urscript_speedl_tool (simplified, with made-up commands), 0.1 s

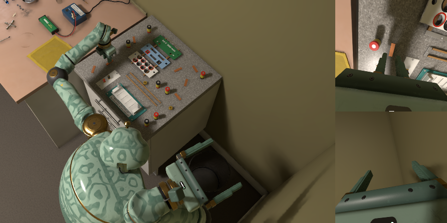R 157 763 248, 87 -10 49, 49 2 -87, 110. L -252 1461 1034, 0 100 0, 71 0 -71, 24. Base. Camera 1508, 4 89 45, 100 -4 0

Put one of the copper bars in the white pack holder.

right: speedl(in_tool([0.000, 0.000, 0.000, 0.00, 0.00, 0.00]), a=5)
right: rq_move(0)
left: speedl(in_tool([0.015, 0.002, 0.041, 0.05, 0.06, -0.09]), a=5)
left: rq_move(205)
set_base([0.000, 0.000, 0.00])
